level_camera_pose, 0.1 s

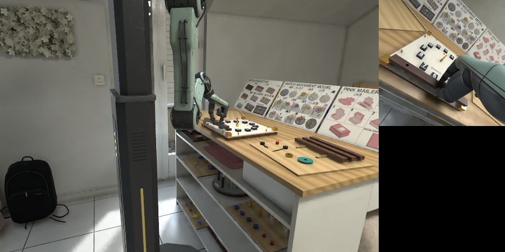R 158 298 1239, 1 100 0, 94 0 35, 7, tips 20 38 148, 21 74 150, 8 54 76, -13 51 67. Base. Camera 371, 0 25 97, 100 0 0
R540575560501600500594500535007t500500500i500500500m500500500r500500500 B500500500

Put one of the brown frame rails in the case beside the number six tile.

R539576559501600500594499535000t502516495i503483494
